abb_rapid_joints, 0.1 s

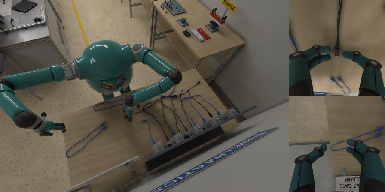R joints -16 105 45 116 108 -94 -58, 345 -421 176, 1 0 -100, 0 100 0, 50, tips 0 -34 146, 12 33 147, -12 33 147. L joints 109 46 -94 121 88 -60 -85, 358 10 20, -1 -17 -99, 100 -4 0, 26, tips 0 22 130, 12 -21 131, -12 -21 131. Torso joints 448. Base. Camera 708 -23 974, -42 20 -88, 40 92 2
T_ROB_R: MoveAbsJ [-16.3,104.8,45.1,115.7,107.7,-93.8,-58.4], vmax, fine, tool0;
T_ROB_R: g_MoveTo 49.8;
T_ROB_R: Set_thumb [0.0,-33.8,145.6];
T_ROB_R: Set_index [11.5,33.0,146.6];
T_ROB_R: Set_middle [-11.5,33.0,146.6];
T_ROB_L: MoveAbsJ [109.3,45.8,-94.5,120.6,88.3,-60.0,-84.9], vmax, fine, tool0;
T_ROB_L: g_MoveTo 26.1;
T_ROB_L: Set_thumb [0.0,22.0,129.6];
T_ROB_L: Set_index [11.5,-21.1,130.8];
T_ROB_L: Set_middle [-11.5,-21.3,130.6];
Set_torso [447.7];
Set_base [0.0,0.0,0.0];

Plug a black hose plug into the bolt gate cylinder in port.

T_ROB_R: g_MoveTo 50.4;
T_ROB_R: Set_thumb [0.0,-34.1,145.6];
T_ROB_R: Set_index [11.5,33.4,146.7];
T_ROB_R: Set_middle [-11.5,33.4,146.7];
T_ROB_L: MoveAbsJ [108.8,45.6,-94.8,120.4,87.5,-59.7,-84.7], vmax, fine, tool0;
T_ROB_L: g_MoveTo 26.2;
T_ROB_L: Set_thumb [0.0,21.9,129.6];
T_ROB_L: Set_index [11.5,-21.5,130.8];
T_ROB_L: Set_middle [-11.5,-21.9,130.6];
Set_base [-0.1,0.0,0.0];
